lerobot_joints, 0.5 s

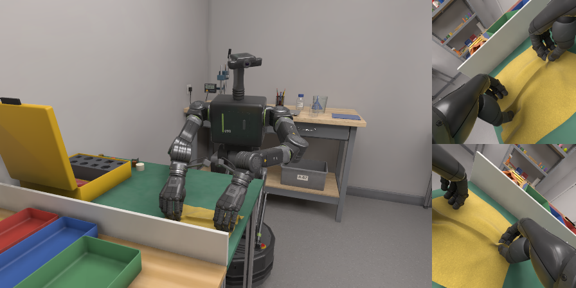R joints 74 0 -33 51 18 -69 25, 742 -49 795, 5 7 -100, 100 6 6, 0, tips 15 41 123, 20 55 125, 4 56 125, -13 52 122, -27 53 110. L joints 86 19 -69 54 60 -57 21, 738 112 796, 1 -7 -100, -97 25 -3, 37, tips 15 -18 125, 21 -70 125, 4 -70 125, -13 -70 121, -28 -73 110. Torso joints 172. Base. Camera 1500 306 1307, -92 -27 -29, -29 96 2
{"right_j1.pos": 73.5, "right_j2.pos": -0.4, "right_j3.pos": -33.3, "right_j4.pos": 51.5, "right_j5.pos": 18.0, "right_j6.pos": -69.2, "right_j7.pos": 25.2, "right_grip.pos": 0, "right_thumb_x.pos": 15.2, "right_thumb_y.pos": 40.6, "right_thumb_z.pos": 122.5, "right_index_x.pos": 20.1, "right_index_y.pos": 55.2, "right_index_z.pos": 124.8, "right_middle_x.pos": 3.6, "right_middle_y.pos": 56.1, "right_middle_z.pos": 124.6, "right_ring_x.pos": -13.0, "right_ring_y.pos": 52.1, "right_ring_z.pos": 121.8, "right_little_x.pos": -27.5, "right_little_y.pos": 53.3, "right_little_z.pos": 109.5, "left_j1.pos": 86.3, "left_j2.pos": 18.5, "left_j3.pos": -69.4, "left_j4.pos": 53.6, "left_j5.pos": 60.4, "left_j6.pos": -56.6, "left_j7.pos": 20.9, "left_grip.pos": 39, "left_thumb_x.pos": 15.0, "left_thumb_y.pos": -17.9, "left_thumb_z.pos": 124.9, "left_index_x.pos": 21.2, "left_index_y.pos": -69.9, "left_index_z.pos": 125.4, "left_middle_x.pos": 4.2, "left_middle_y.pos": -69.9, "left_middle_z.pos": 125.3, "left_ring_x.pos": -12.5, "left_ring_y.pos": -70.3, "left_ring_z.pos": 121.3, "left_little_x.pos": -27.8, "left_little_y.pos": -73.2, "left_little_z.pos": 109.6, "t1.pos": 171.7, "forward.pos": 0.0, "left.pos": 0.0, "turn_left.pos": 0.0}

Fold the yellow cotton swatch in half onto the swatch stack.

{"right_j1.pos": 73.6, "right_j2.pos": -0.5, "right_j3.pos": -33.3, "right_j4.pos": 51.1, "right_j5.pos": 18.0, "right_j6.pos": -69.1, "right_j7.pos": 25.2, "right_grip.pos": 0, "right_thumb_x.pos": 16.7, "right_thumb_y.pos": 55.4, "right_thumb_z.pos": 116.5, "right_index_x.pos": 19.9, "right_index_y.pos": 45.1, "right_index_z.pos": 120.8, "right_middle_x.pos": 4.1, "right_middle_y.pos": 52.4, "right_middle_z.pos": 123.5, "right_ring_x.pos": -12.7, "right_ring_y.pos": 51.7, "right_ring_z.pos": 122.0, "right_little_x.pos": -27.0, "right_little_y.pos": 53.9, "right_little_z.pos": 109.5, "left_j1.pos": 85.6, "left_j2.pos": 19.4, "left_j3.pos": -69.5, "left_j4.pos": 55.1, "left_j5.pos": 59.6, "left_j6.pos": -55.8, "left_j7.pos": 21.8, "left_grip.pos": 13, "left_thumb_x.pos": 15.1, "left_thumb_y.pos": -28.0, "left_thumb_z.pos": 124.1, "left_index_x.pos": 21.2, "left_index_y.pos": -60.9, "left_index_z.pos": 125.4, "left_middle_x.pos": 4.2, "left_middle_y.pos": -61.0, "left_middle_z.pos": 125.3, "left_ring_x.pos": -12.5, "left_ring_y.pos": -62.8, "left_ring_z.pos": 121.3, "left_little_x.pos": -27.9, "left_little_y.pos": -64.3, "left_little_z.pos": 109.6, "t1.pos": 171.5, "forward.pos": 0.0, "left.pos": 0.1, "turn_left.pos": 0.0}
